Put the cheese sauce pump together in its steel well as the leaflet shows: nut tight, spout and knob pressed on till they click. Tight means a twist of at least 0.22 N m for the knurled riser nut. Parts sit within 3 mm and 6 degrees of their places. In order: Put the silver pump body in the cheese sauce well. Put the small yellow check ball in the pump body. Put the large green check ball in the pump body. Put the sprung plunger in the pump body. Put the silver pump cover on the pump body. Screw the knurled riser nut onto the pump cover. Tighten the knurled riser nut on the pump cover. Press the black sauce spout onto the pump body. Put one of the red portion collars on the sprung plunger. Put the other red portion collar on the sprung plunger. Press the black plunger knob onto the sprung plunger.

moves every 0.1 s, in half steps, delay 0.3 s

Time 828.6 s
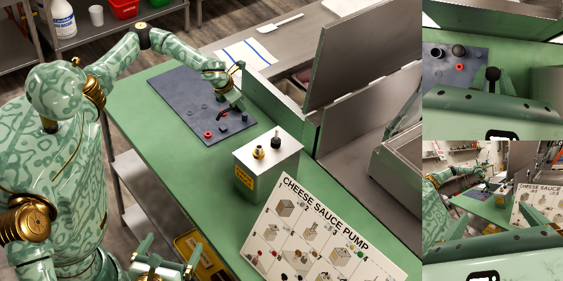C546 R476776433532519593595490470110e412821386 L522828607543588522545500411029e440777635

L501462405499498502500e559468449
L507464404499498502500e558462439
L511470405e559466431
L518470405499498502500
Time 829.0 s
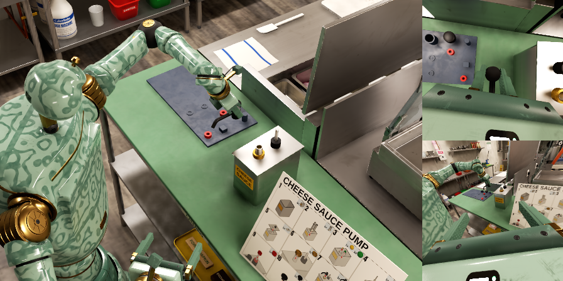C546 R476776433532519593595490470110e412821386 L518818588542588522547500412029e450770628

L521472405
L524478407497498500500
L525482417
L524484429
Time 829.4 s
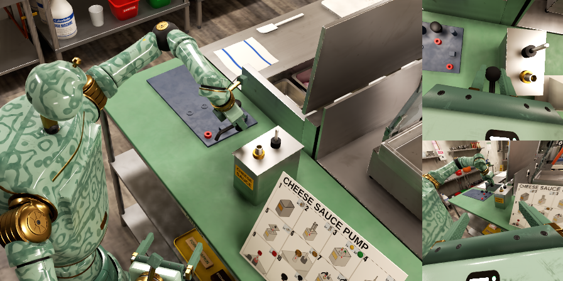C546 R476776433532519593595490470110e413821386 L521809564540589522549500413029e463762613

L516488450
L508492471
hold
hold
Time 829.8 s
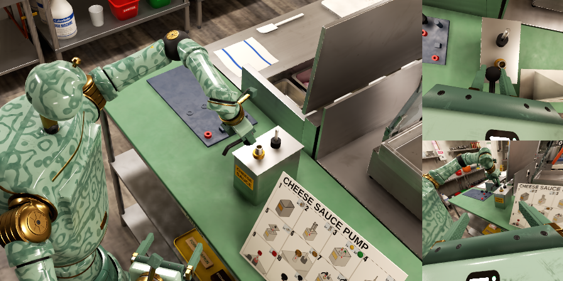C546 R476776433532519593595490470110e413821386 L527805545539589522550500413029e472759596

hold
L500498500500498500500
hold
hold
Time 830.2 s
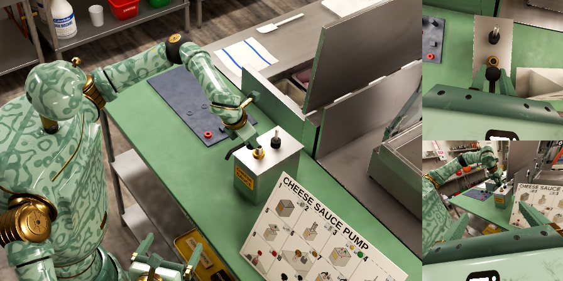C546 R476776433532519593595490470110e413821386 L528804541539589522549499413029e473758593

hold
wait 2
L514504508501502498500
L527508517502502497500
L529512518
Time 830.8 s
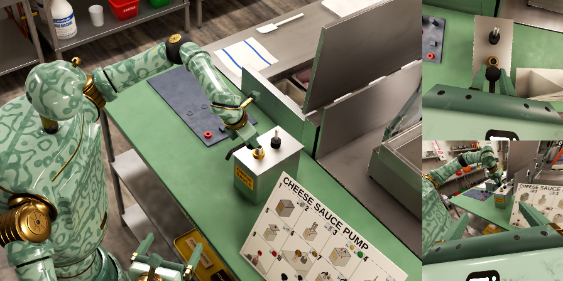C546 R476776433532519593595490470110e413821386 L528804541539589522550499414029e473758592

L521514512501502498500
L510516507
L502518504500500497500
L500512500
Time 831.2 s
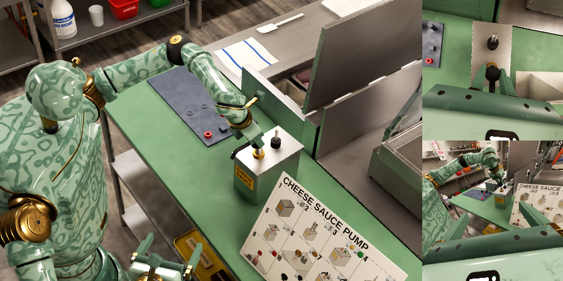C546 R476776433532519593595490470110e413821386 L532806543540589523549500413029e473760593

hold
hold
hold
L499508502
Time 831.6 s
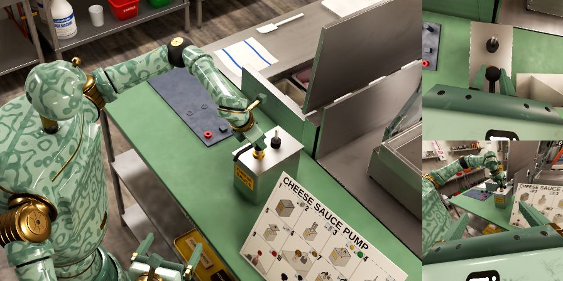C546 R476776433532519593595490470110e412821386 L534810545542588522549499413029e474762593

L499518502
L497522500
L497522500
L497524500
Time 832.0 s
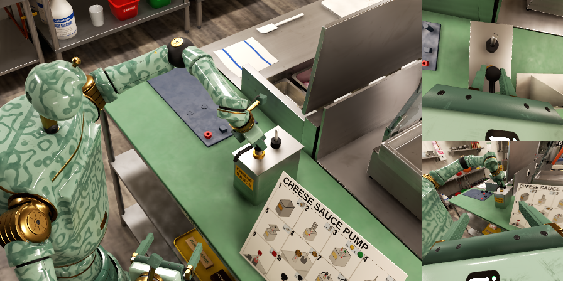C546 R476776433532519593595490470110e413821386 L534810544542588523549499413029e474763593

L497530500500500503500
L497532500
L497528500
L497516500
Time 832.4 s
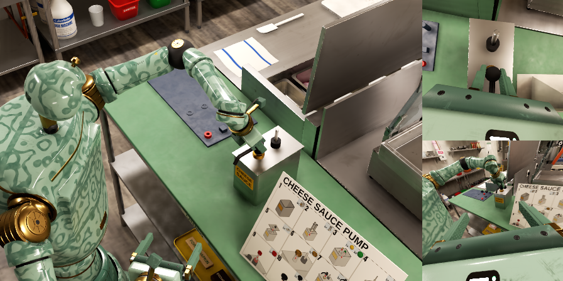C546 R475776433532519593595490470110e412821386 L534813545543587523549498413029e474764594

L497504500
L497500500
hold
hold
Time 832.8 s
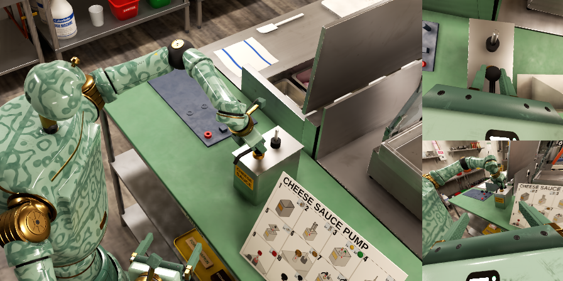C546 R476776433532519593595490470110e412821386 L534813545543587523549499413029e474764593

hold
L497500500500500503514
hold
hold
hold
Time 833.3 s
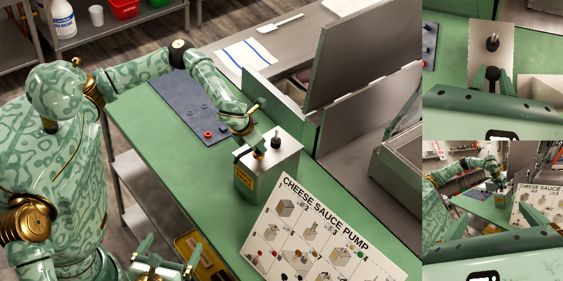C546 R476776433532519593595490470110e413821386 L535813545543588523549499413029e474764594

hold
hold
L497476500500502500500
L492456504499504502500
L469456522499514502500
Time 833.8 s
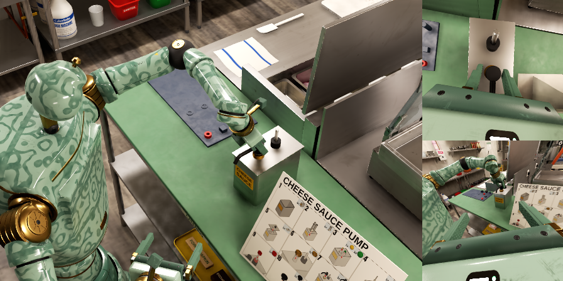C546 R476776433532519593595490470110e412821386 L534813545542588523549500413043e474764593

L445466542499524502500
L431488556499526502500
L422510562500524503500
L419524562500524503500
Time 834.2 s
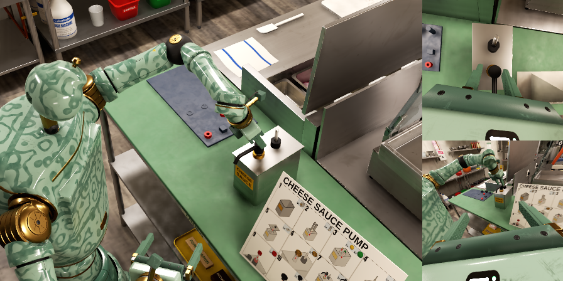C546 R476776433532519593595490470110e413821386 L531806546542588520544500410043e472760597

L422532565499522504500
L427540568499520504500
L435548571500520503500
L443554573500520503500
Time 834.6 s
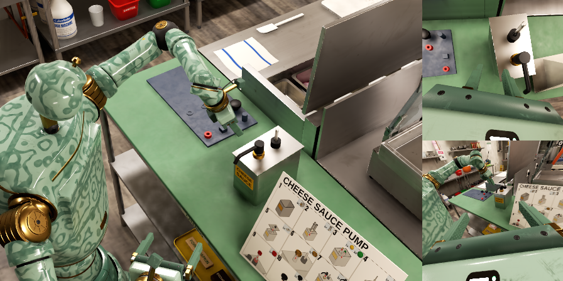C546 R476776433532519593595490470110e412821386 L515807559545589512526500403043e460763617

L451558573499522504500
L456562572499524504500
L462566571500526503500
L467568570500526503500
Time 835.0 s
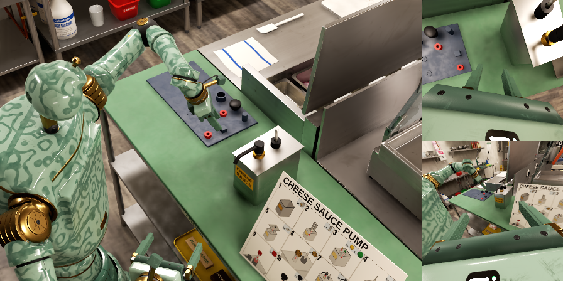C546 R476776433532519593595490470110e413821386 L502816572545589505512500401043e441773634

L472568571500524503500
L476564564500520503500
L482554556502516501500
L488538538500512500500
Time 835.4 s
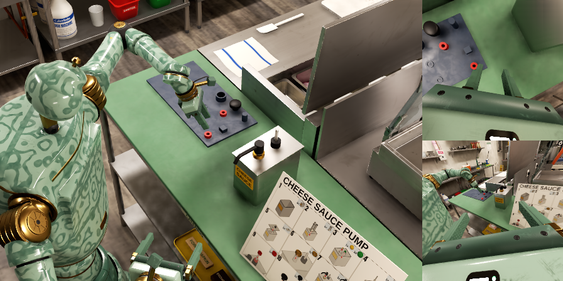C546 R476776433532519593595490470110e413821386 L493832590543590496491500400043e418783643

L492522521500506500500
L497510510500502500500e491508499
hold
hold
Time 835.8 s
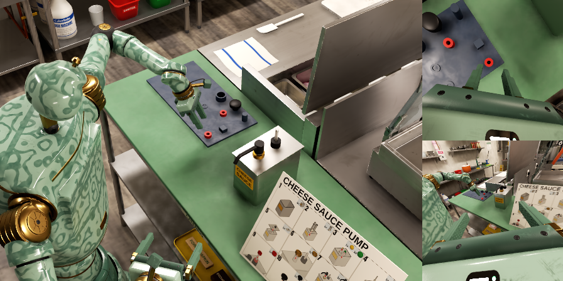C546 R476776433532519593595490470110e413821386 L489844602541591491478500402043e405785645

hold
hold
L506516499500500500497
L513534499
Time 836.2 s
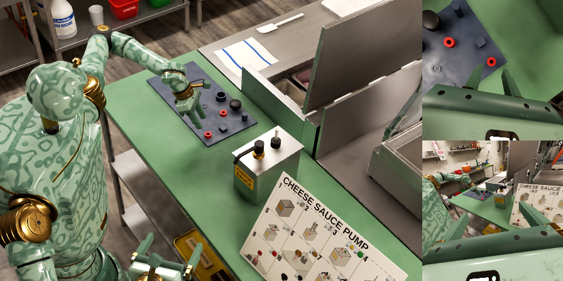C546 R476776433532519593595490470110e413822386 L489845603541591490477500403043e404786645

L520546499
L521548498
L517542497
L514530498
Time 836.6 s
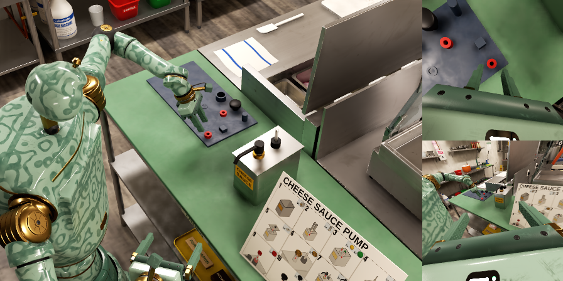C546 R476776433532519593595490470110e413822386 L491850603541591490477500403040e406786645

L507514497
L500504500
L498500499500502500500
hold
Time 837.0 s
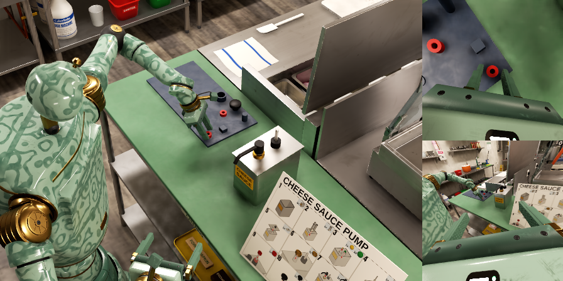C546 R476776433532519593595490470110e413822386 L494858603541591490477500403040e414786644

L500498500
L500498500500500500460
hold
hold
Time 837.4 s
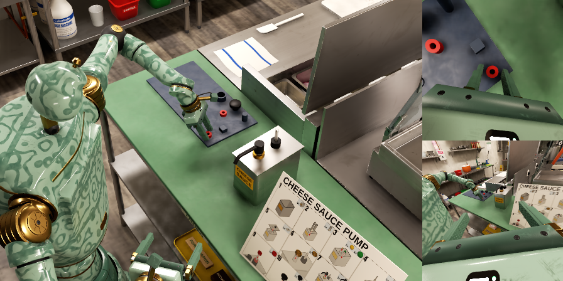C546 R476776433532519593595490470110e413822386 L494859603541591490476500403040e414786644

hold
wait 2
L500478500
L506452495
L521434478
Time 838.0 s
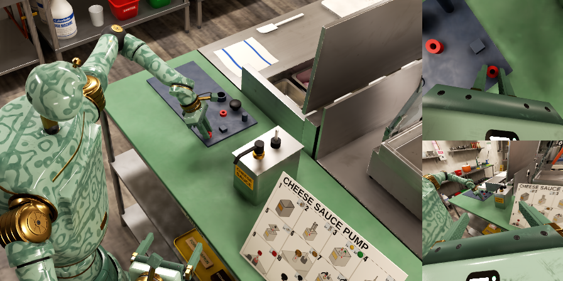C546 R476776433532519593595490470110e413822386 L495859603541591490476500403024e414786644

L538426461
L552426448
L558428443e581472479
L560430440e585462474
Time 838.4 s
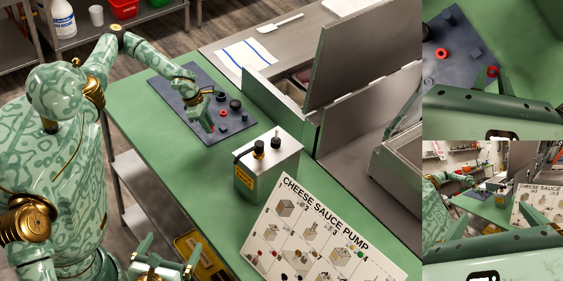C546 R476776433532519593595490470110e413822386 L498848599541591490476500403024e415785644

L559432441501498498500
L559434441
L561434438
L560434437
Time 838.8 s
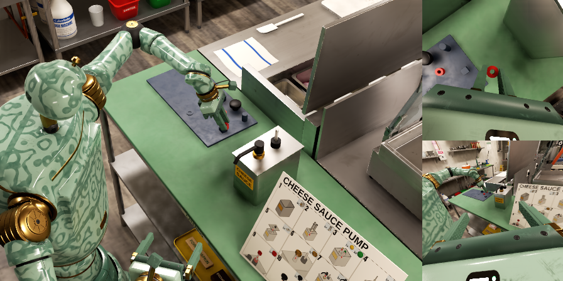C546 R476776433532519593595490470110e412821386 L510832587540591490476500403024e431779639

L560430437
L558432439
L559434441e556456435
L555438446
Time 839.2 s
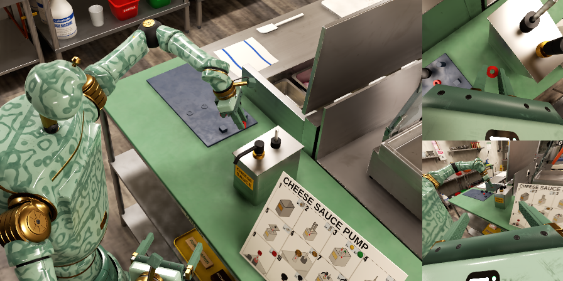C546 R476776433532519593595490470110e412821386 L524817573540591490477500403024e448771629

L546446452
L532462466
L518476481
L509488491
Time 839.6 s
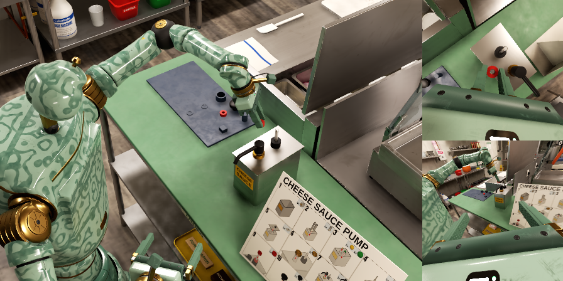C546 R476776433532519593595490470110e412821386 L537803560540591490477500403024e461762615

hold
hold
hold
hold
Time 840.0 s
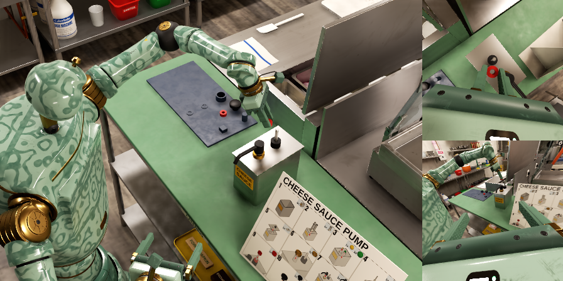C546 R476776433532519593595490470110e412821386 L540799556541591490477500403024e465759609

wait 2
L499500502
hold
L499498502
L499498502
hold
L503500500
L515500496
L527502493
L529508491
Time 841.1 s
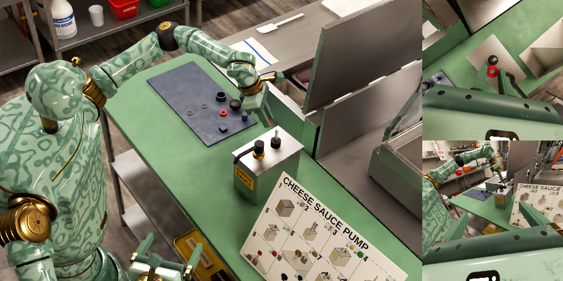C546 R476776433532519593595490470110e412821386 L540799556541591490477500403024e465759609

L522512493498500499500
L512516496
L503522500
L500532500
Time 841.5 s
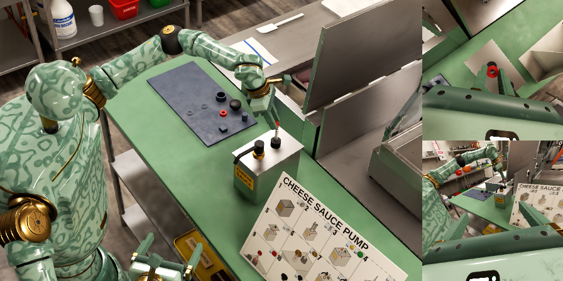C546 R476776433532519593595490470110e412821386 L546800555541591490477500403024e467759605

L499544502
L499542502
L497536500
L497528500
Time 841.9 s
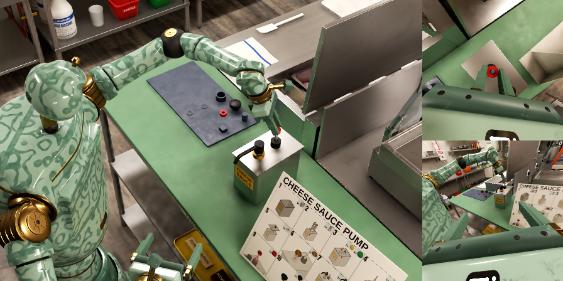C546 R476776433532519593595490470110e412821386 L547806555541591489477499403024e468762605

L497520500
L499510502
hold
hold
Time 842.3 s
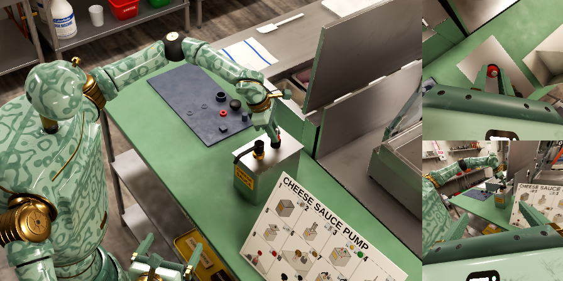C546 R476776433532519593595490470110e412821386 L547814555541591490477499403024e469766606

hold
L497502500500500503514
L499500502
L499498502500500500500
L498496499
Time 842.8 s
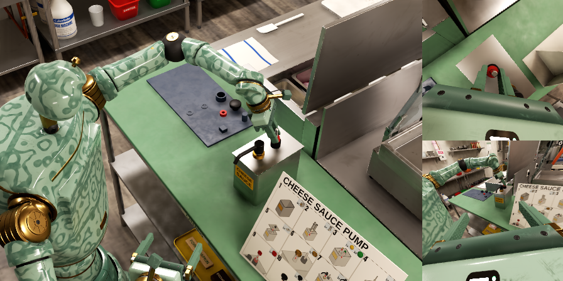C546 R476776433532519593595490470110e412821386 L547814555541590489477499403024e469767606

hold
hold
hold
hold
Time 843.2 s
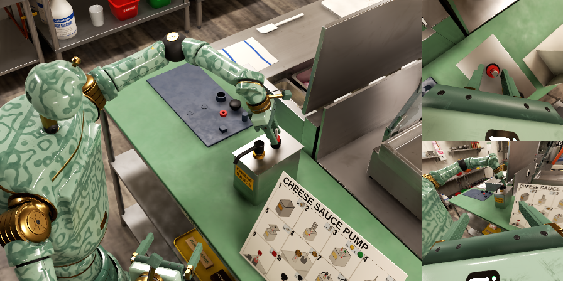C546 R476776433532519593595490470110e412821386 L547814555541591490477499403038e469766606

L490478503500500500503
L479462509500498500500
L464470533500490500500
L451488558500482497500
L448514576500478497500
